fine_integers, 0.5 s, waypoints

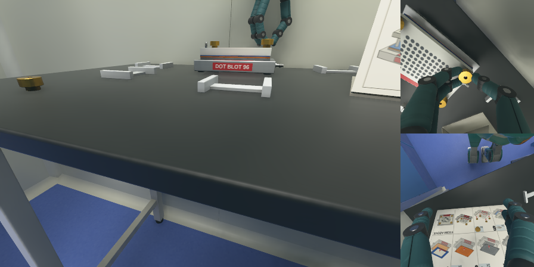R 330 -172 257, 0 0 -100, 0 100 0, 126, tips 0 -75 146, 12 74 147, -12 74 147. L 669 262 75, -1 0 -100, 86 -51 -1, 15, tips 0 15 145, 12 -17 147, -12 -16 146. Base. Head 40 25. Camera 156 59 52, 69 58 -42, 64 -77 0
32965,-17153,25666,0,31412,6,12610,0,-7489,14559,1151,7363,14674,-1152,7363,14674,66945,26182,7462,-27248,-15527,93,1480,0,1544,14506,1152,-1706,14664,-1152,-1588,14596,0,0,0,6980,4369

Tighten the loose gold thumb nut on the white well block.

32973,-17147,25664,-1,31412,5,12610,0,-7487,14559,1151,7360,14675,-1152,7360,14675,66968,26136,7493,-27450,-15229,60,2290,0,2003,14507,1151,-2219,14687,-1151,-2069,14615,3,-21,-1,6973,4365
